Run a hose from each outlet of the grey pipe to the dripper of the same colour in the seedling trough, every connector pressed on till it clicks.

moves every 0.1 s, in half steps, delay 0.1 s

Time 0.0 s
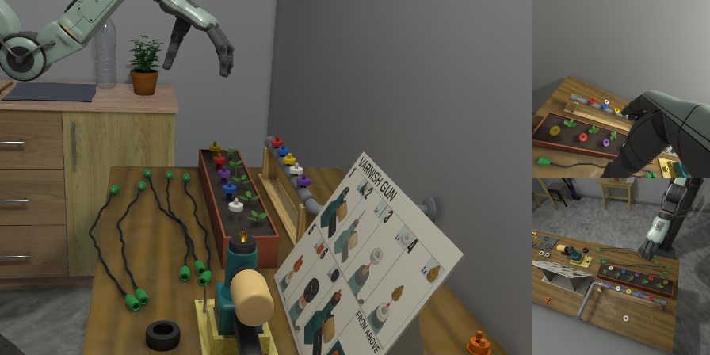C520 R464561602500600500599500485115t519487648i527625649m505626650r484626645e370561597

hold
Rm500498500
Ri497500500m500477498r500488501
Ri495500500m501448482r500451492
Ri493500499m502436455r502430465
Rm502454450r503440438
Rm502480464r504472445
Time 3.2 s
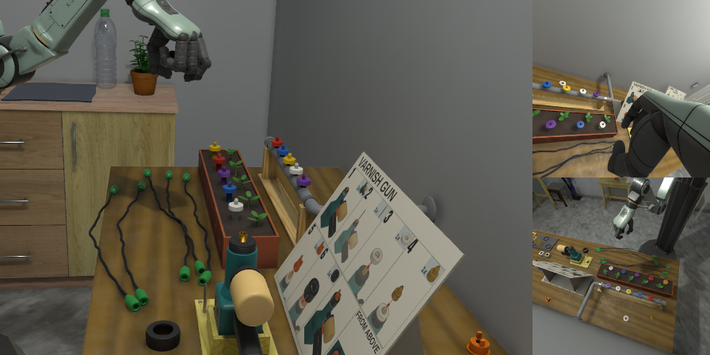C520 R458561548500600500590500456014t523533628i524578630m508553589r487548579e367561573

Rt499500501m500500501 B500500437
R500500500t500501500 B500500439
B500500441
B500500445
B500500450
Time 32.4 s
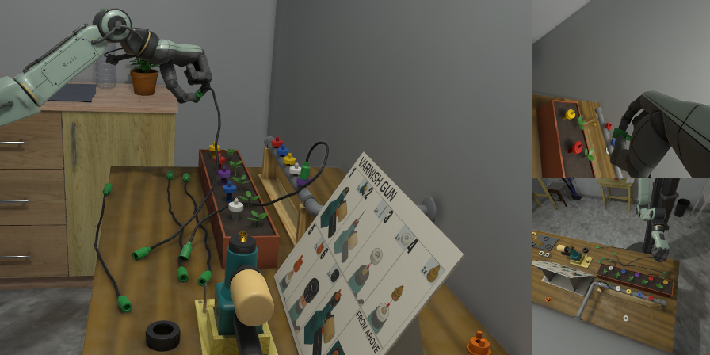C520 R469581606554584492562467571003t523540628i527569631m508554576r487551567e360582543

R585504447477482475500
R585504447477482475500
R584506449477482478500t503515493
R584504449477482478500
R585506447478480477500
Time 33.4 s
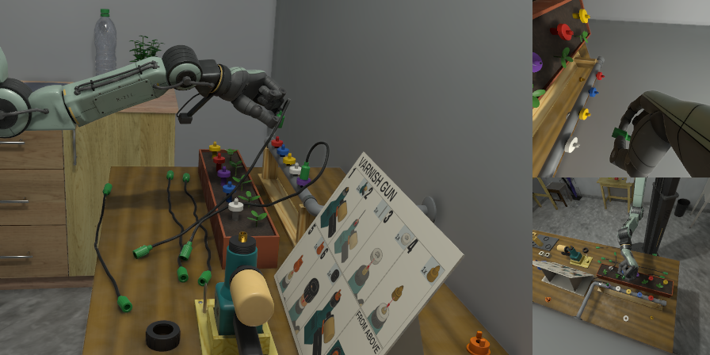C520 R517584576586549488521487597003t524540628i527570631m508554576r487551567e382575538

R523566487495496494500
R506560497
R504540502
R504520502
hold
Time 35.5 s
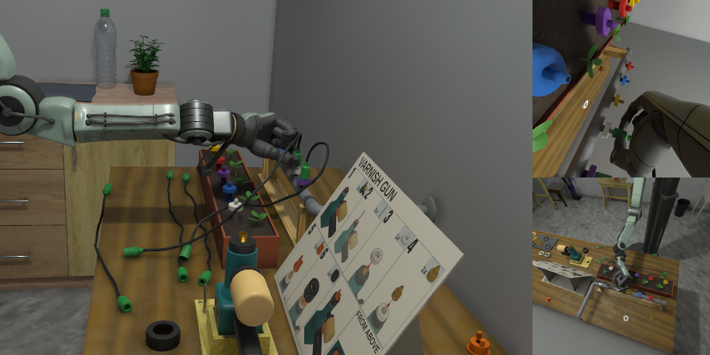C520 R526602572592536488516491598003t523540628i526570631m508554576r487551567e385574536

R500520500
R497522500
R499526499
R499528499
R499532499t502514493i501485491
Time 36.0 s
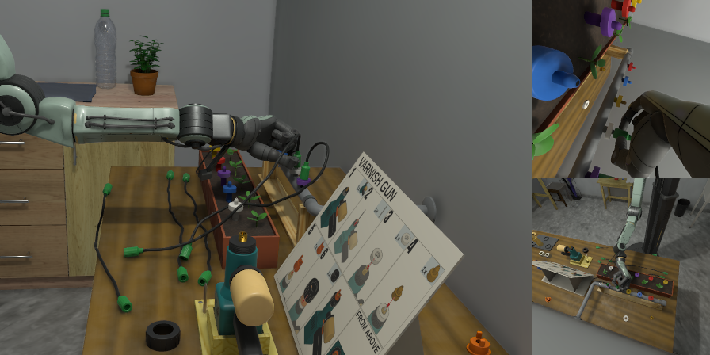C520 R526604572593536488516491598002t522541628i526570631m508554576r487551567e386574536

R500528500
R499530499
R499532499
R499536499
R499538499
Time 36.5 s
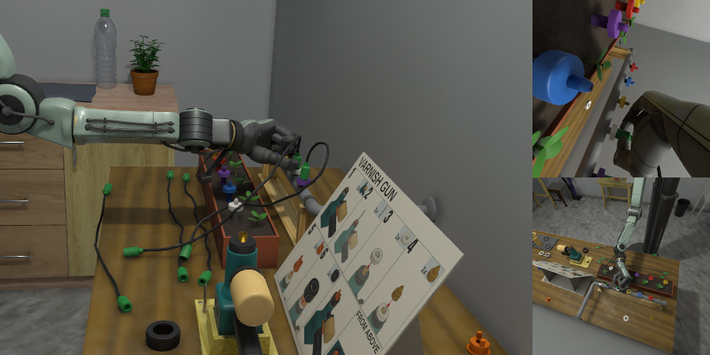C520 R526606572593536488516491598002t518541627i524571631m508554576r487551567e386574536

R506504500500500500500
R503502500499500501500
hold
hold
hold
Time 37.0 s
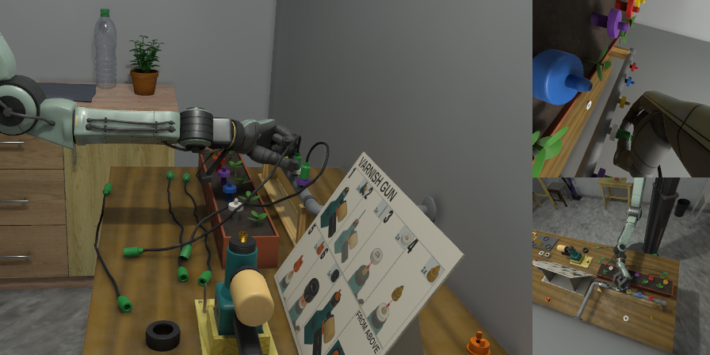C520 R526606572592536488516491598002t518541627i524570630m508554576r487551567e386574536

hold
R499506499
R499504499
hold
hold
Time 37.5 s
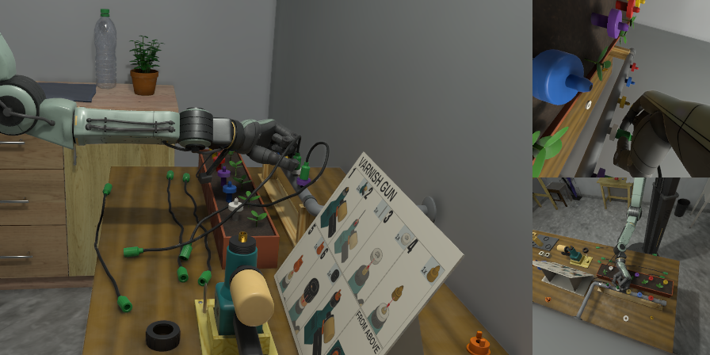C520 R526606572593536488516491598002t519541627i524570630m508554576r487551567e385574536

R500500500
hold
hold
hold
R500500500
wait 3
Rt502510496i502489495
R499502499t501503499i501497499
R499504499t500499500i500501500
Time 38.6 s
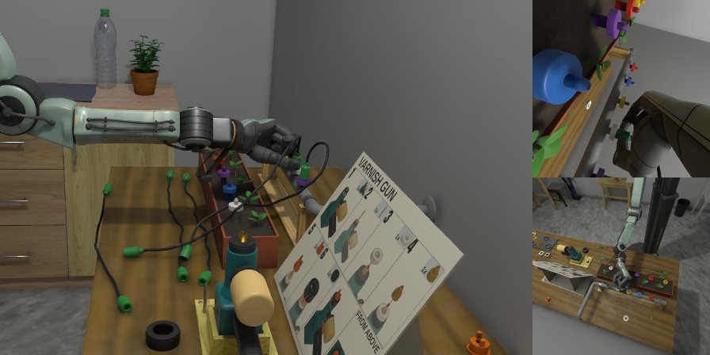C520 R526605572592536488516491598002t519541627i525570630m508554576r487551567e385574536

hold
Rt501499500
Rt501499500i500500499
Rt501496500i500503500
Rt502492500i499509499m500499505r500499504
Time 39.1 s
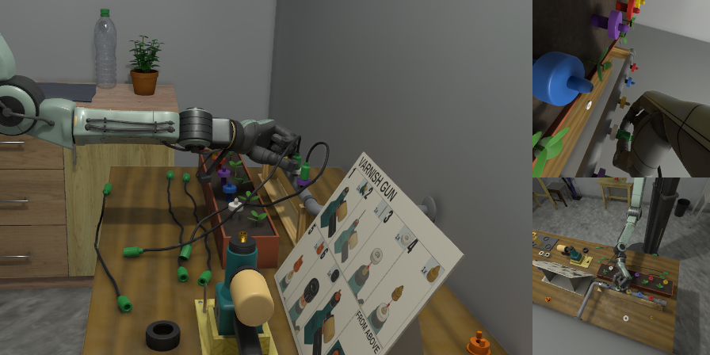C520 R526606572592536488516491598005t519539627i524572631m508554576r487551567e385574536

Rt502493501i498510500m500499507r500497507
Rt502497501i499506500m500500507r500498509
Ri499501500m500500507r500499507
Ri500499500m500499506r500500505
R496498501m500499505r500500503
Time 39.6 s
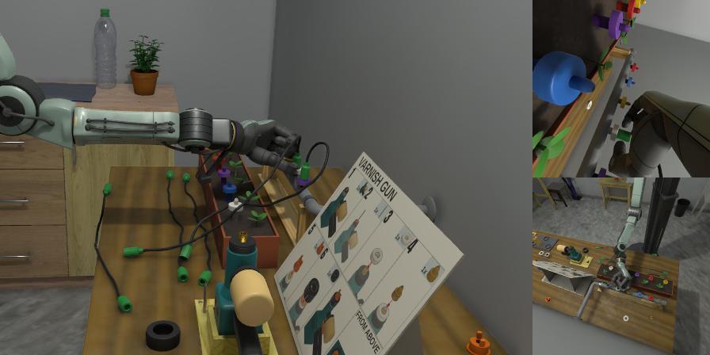C520 R526606572592536488516491598016t521532628i523582630m508553584r487549576e385574536

R480492502
R465480503r500500501
R452458504m500500501
R450438506501500501500
R464418506505504506500
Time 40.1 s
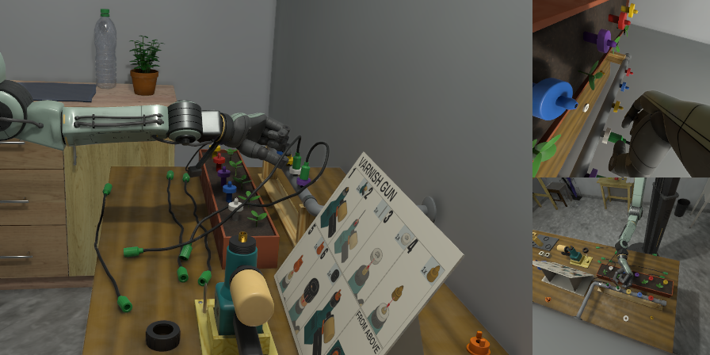C520 R519601572592536488516491598015t522532628i523581630m508552589r487549579e378577536

R479406504510508510500
R474412508514510515500
R460422510516514517500
R437440515519518520500
R417456520522518523500
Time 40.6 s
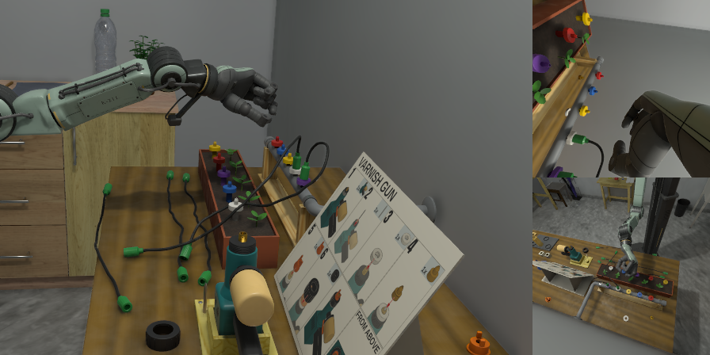C520 R509579574587547485525484595015t522532628i523581630m508552590r487549579e373579536

R406472523522518523500
R405486524522518523500
R405494524523518525500
R403498525523518525500
R402500524521518525500
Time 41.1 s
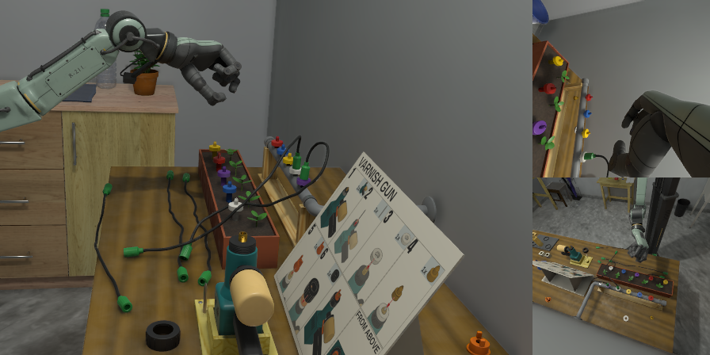C520 R483572580571568484546472584015t522532628i523581630m508552590r487549579e361582537

R402500524521518525500
R402502524523518525500
R400502525523518525500
R400502525522516526500
R402502527522516526500
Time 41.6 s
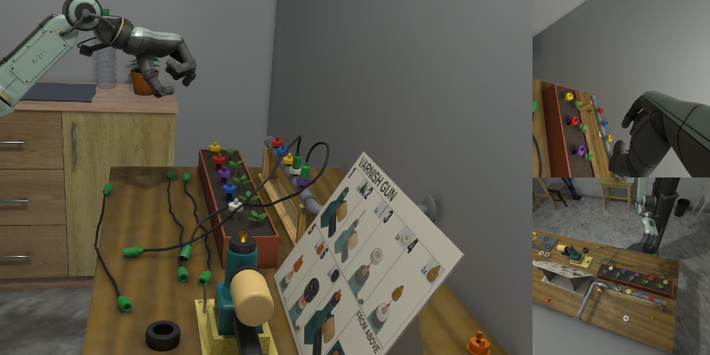C520 R455572587552585490567467567015t522532628i523581630m508552590r487549579e349584534

R403508525522518526500
R402514524522518526500
R405528524522516526500
R409542523522516526500
R422560519522516526500
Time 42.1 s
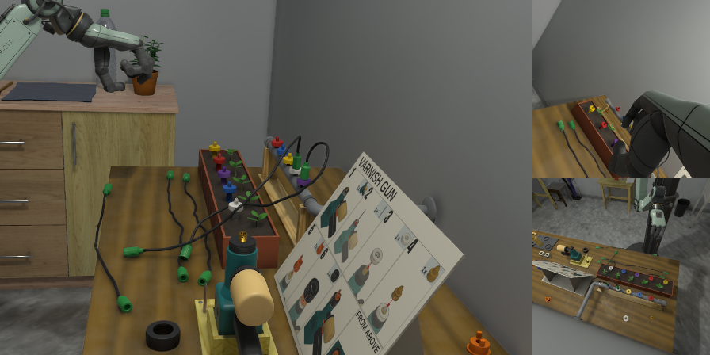C520 R427576594530595503584472547015t522532628i523581630m508552590r487549579e339584528

R437578515522516526500
R457592510523516525500
R477600505523518525500
R492602500523518525500
R497604500522518523500
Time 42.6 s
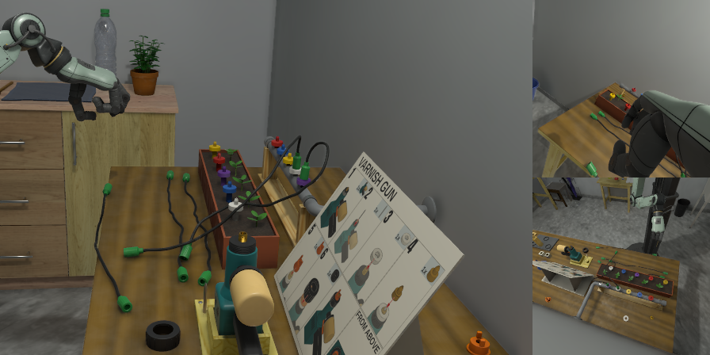C520 R411598599510597521595485527015t522532628i523581630m508552590r487549579e328582513

R499606499521516522500
R500606497518514519500
R500596497511510512500
R500586497507504504500
R500566500504502502500
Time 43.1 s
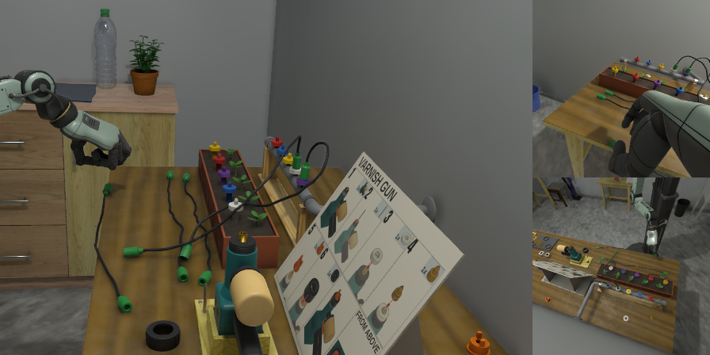C520 R410626599496593537599500512015t522532628i523581630m508552590r487549579e321580510

R500546500
R500524500
R501508499
hold
R500500500
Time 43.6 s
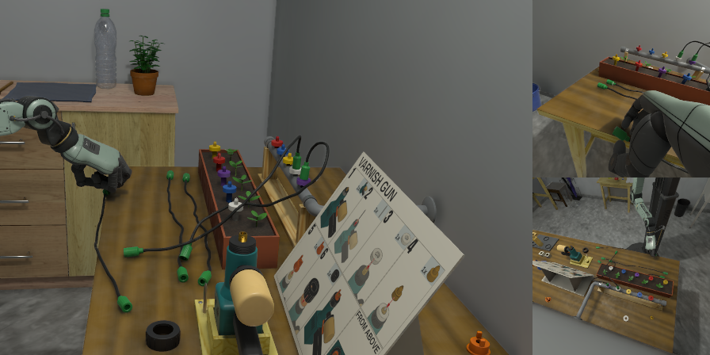C520 R410637599495592538599500511015t522532628i523581630m508552590r487549579e321580510

hold
hold
R504506502503512500500
R508514503506522500500
R511516503508526500500
R510516502507524499500
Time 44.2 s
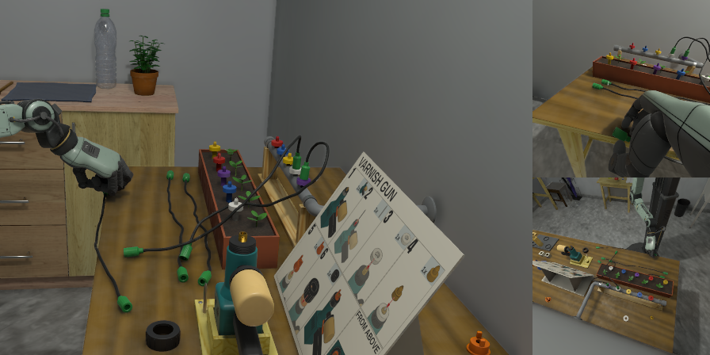C520 R412639600500591541600500500015t522532628i523581630m508552590r487549579e322580510

R507516502504514499500
R504516502
R501510501500502500500
hold
hold
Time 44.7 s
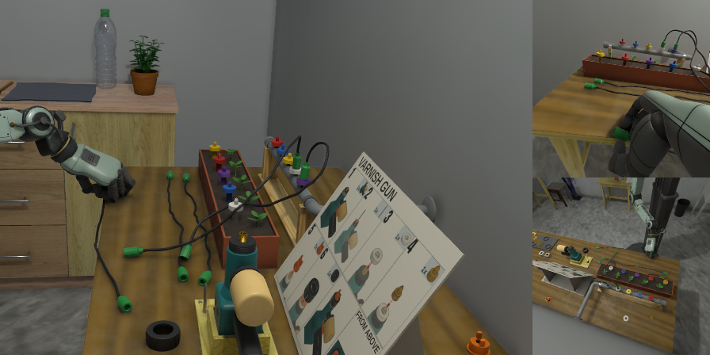C520 R413643600504590544600500490015t522532628i523581630m508552590r487549579e324580510

Rt501500501
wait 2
R500498500t500503500i500497501
Rt500505500i501496501
R500498500i501495500
R500498500i501494500
Ri500495500
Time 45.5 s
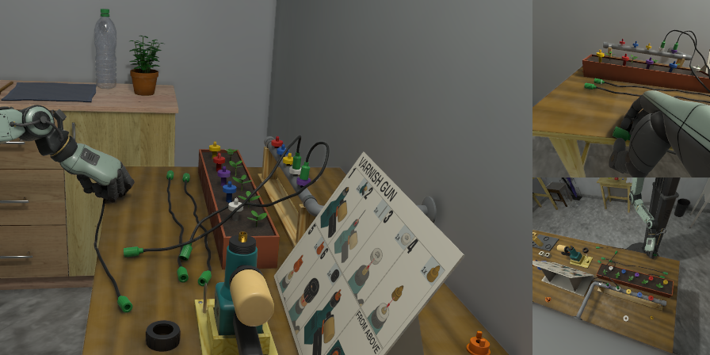C520 R413642600504590544600500491009t522537629i524576631m508552590r487549579e324580510

Rt500501500i500495500
Rt500502500i501495500
Rt500501499i501497499
Rt501507496i502493496m500500497r500500498
Rt501513493i502488492m500499496r500500496
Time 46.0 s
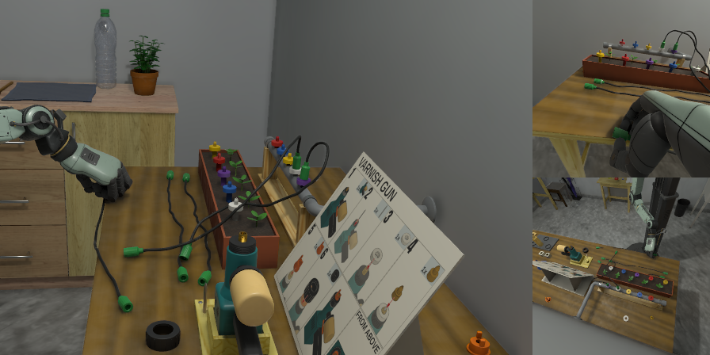C520 R413642600504590544600500491005t522537629i525571631m508552589r487549579e324580510

R500498500t502515493i502487492
R500494500t501515493i502485492m500500496r500500497
R500490500t502515494i503485493m500500496r500500497
R500486500m500500496r500500497
R500474500m500500496r500501497
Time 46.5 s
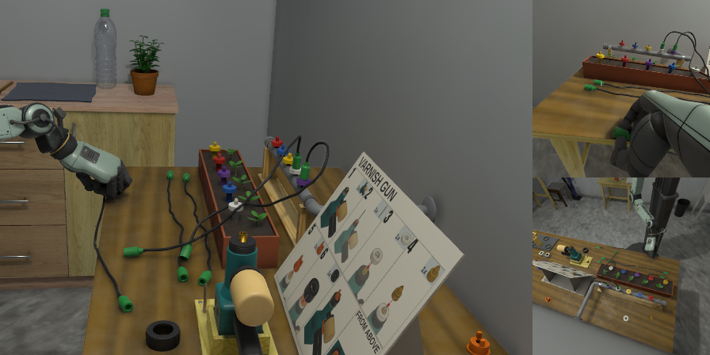C520 R413641600504590544600500491002t522539628i525570630m508552583r487549574e324580510

R503460500m500500496r500501497
R506440500493498498500
R508420500486496494500m500501497r500501497
R513410502478492491500
R517406500471490489500
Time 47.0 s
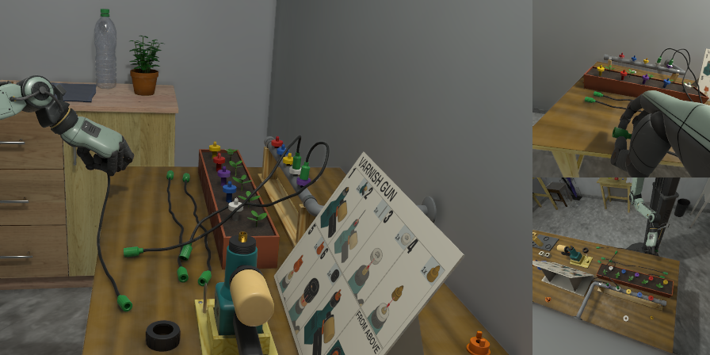C520 R415625599506593537600496493002t522540628i528570631m508552577r487550569e325580510

R517408500466490488500t503514493i500485491m500502499r500501498
R518410502465492489500
R524412502465492489500
R531416501465490489500
R544424500466490488500
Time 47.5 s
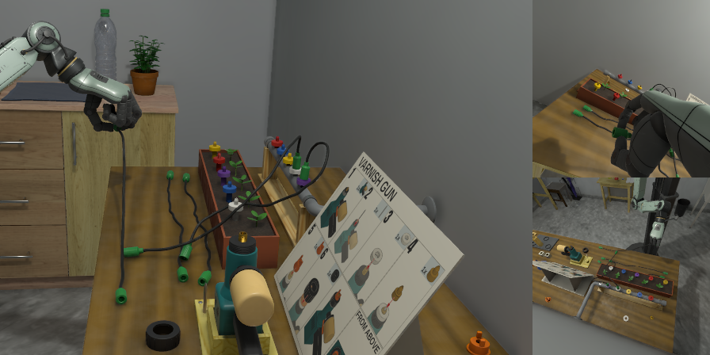C520 R421600598515599508599485504003t522540627i530570631m508554576r487551567e336583522

R557434499465490486500
R569450498465490486500t504514494
R578464495466492488500
R581478495466492488500
R581490495465490486500
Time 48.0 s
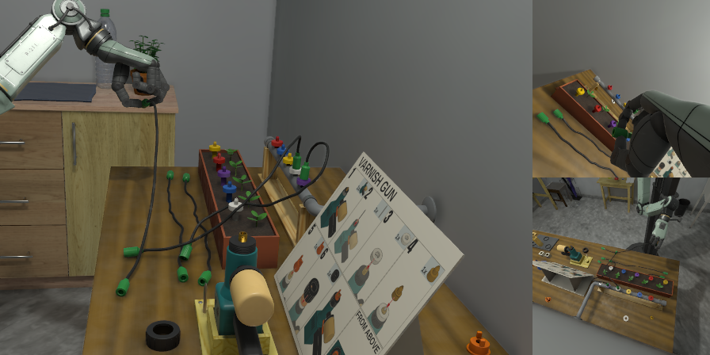C520 R439585596526594478596478519003t523540628i530570631m508555576r487551567e349583540

R581500495466490485500
R582506497468490486500
R582510497468490486500t505514494i498484490
R581512498466490485500
R579514497466490485500
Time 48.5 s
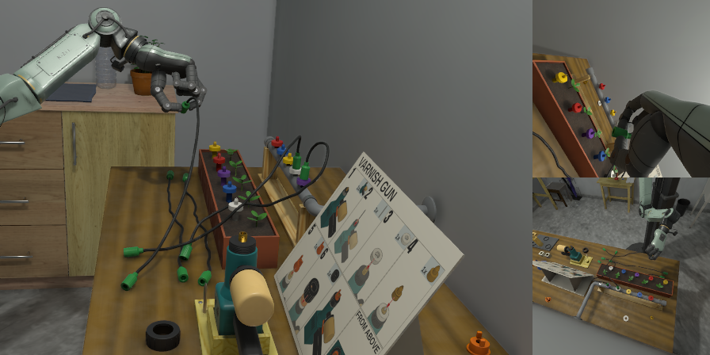C520 R463585593539579452591477535003t524540628i528570631m508555576r487551567e359581549

R579514497466488485500
R579514497468488486500
R579514499468488486500
R578516498468488486500
R578518498468488486500
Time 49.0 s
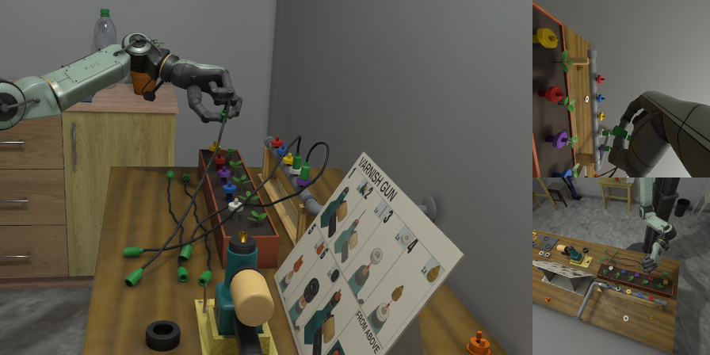C520 R486588591552555435584481551004t526539628i527570631m508555576r487551567e368578554

R581516498468488486500
R581516498468488486500
R582520497471488486500
R584522495472490488500
R579526494480492491500
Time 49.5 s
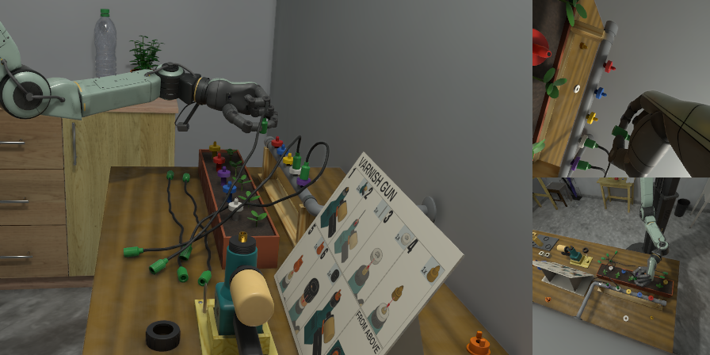C520 R509590590563526427577489563004t526539628i527570631m508555576r487551567e379572559

R570530492490494495500
R545532493
R523532495
R509522497
R501508499
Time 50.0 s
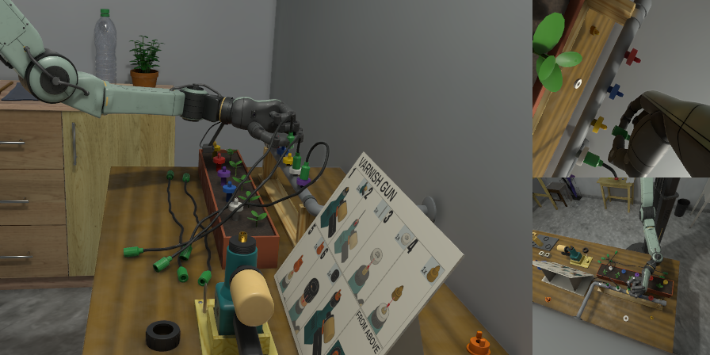C520 R523597588566518427575491565004t526539628i527570631m508555576r487551567e392564563

hold
hold
hold
R499504499499498501500
R499506496497498500500t501514495i501485490
R499508496496500498500
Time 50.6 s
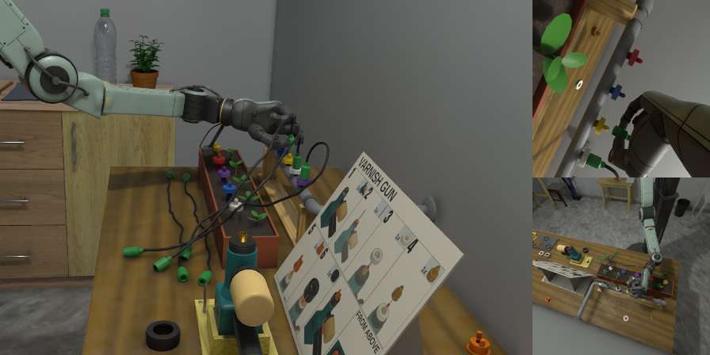C520 R523598588566518428574492566004t526539628i527570631m508555576r487551567e392564563

R499510499
R500510500i495484489
R499514499
R499516499t505515493
R501514501i501487493
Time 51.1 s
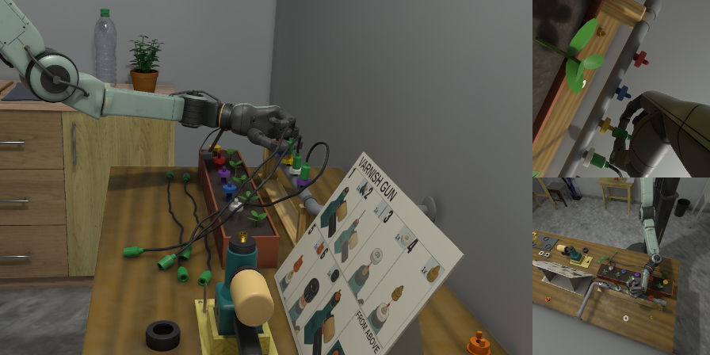C520 R523600587567516427574492566004t524538629i526569629m508555576r487551567e393564563

R501518501
R500522503
R500526503
R500530500t500516492
R501528499
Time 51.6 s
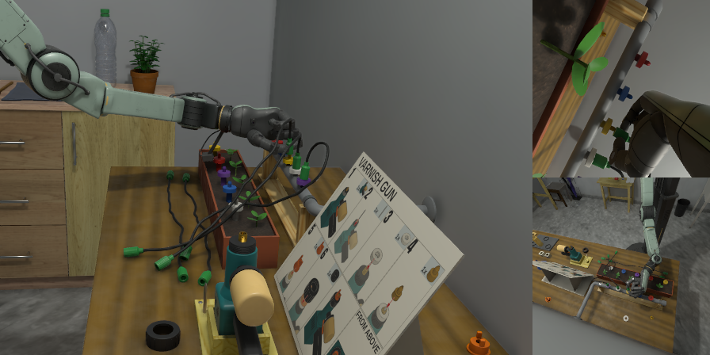C520 R523602587567517427574492566005t525538629i525569629m508555576r487551567e394563564

R499526499
R496526496
R497530494
R497534494
R496532496
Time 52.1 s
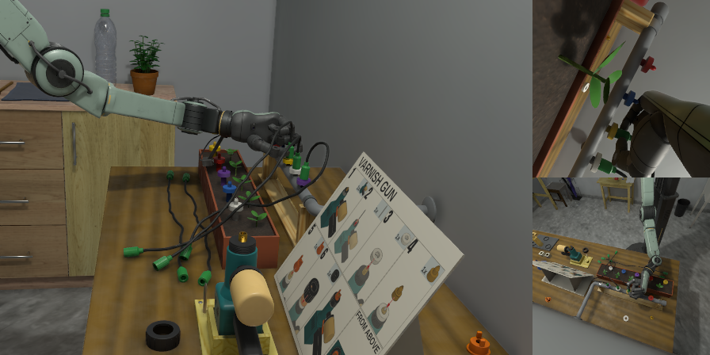C520 R523604588567516427574491566004t520539628i524569629m508555576r487551567e396561565

R496536496
R497540494
R506504500499500501500
hold
hold
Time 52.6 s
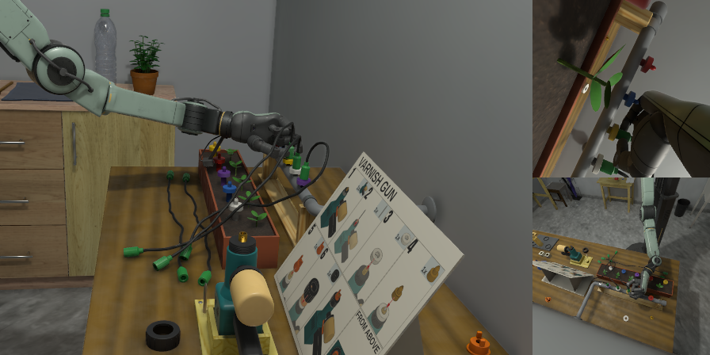C520 R523605588567519428574490566004t519539628i525569629m508555576r487551567e396561565

hold
R503508500
hold
hold
R503506500
R503504500
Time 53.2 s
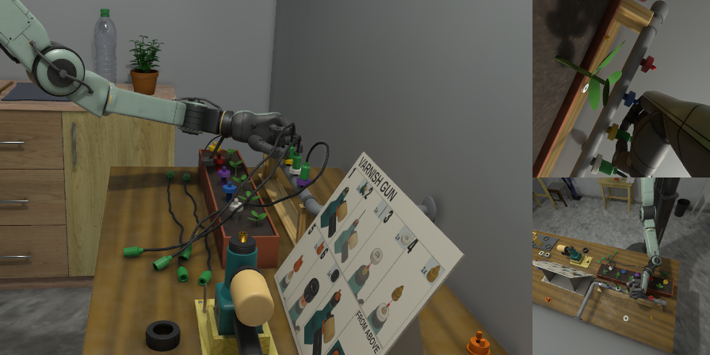C520 R523605588567517428574491566004t519538628i525568629m508555576r487551567e396561565

hold
hold
R503502500500500500500
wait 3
R501502501
hold
hold
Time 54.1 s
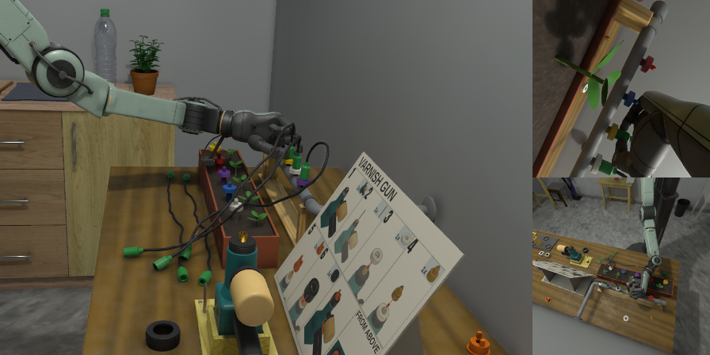C520 R523604588567517428574491566004t520538628i525568629m508555576r487551567e396562565

hold
Rt503515493i502489494
R503502500t502507498i501495498
R503504500t500499500i500499500
Ri500501500
hold
Rt501499499i500501499
Rt501498500i500502500
Rt502494501i499507500m500499502r500499502
Rt503493500i498512501m500499506r500498506
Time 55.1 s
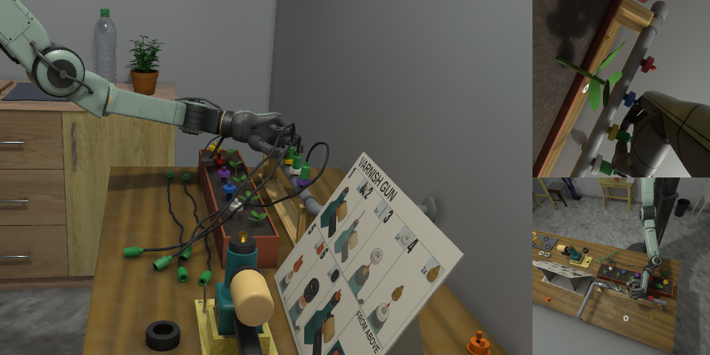C520 R523605588567517428574491566008t519535628i525570629m508555576r487551567e396561565

Ri498512501m500500507r500497508
Rt502500499i499509501m500500507r500498508
Rt501503500i500501501m500500506r500499506
Ri500497500m500499505r500500504
R490494507m500499504
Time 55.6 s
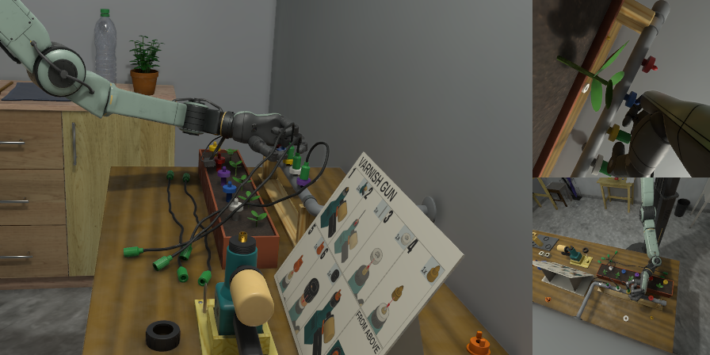C520 R524605588567517428574491566020t522530628i523584630m508553585r487548577e396561565

R475488518t500501500i500498500
R460474524r500500501
R448458530
R451446527507502502500
R461438520514504506500
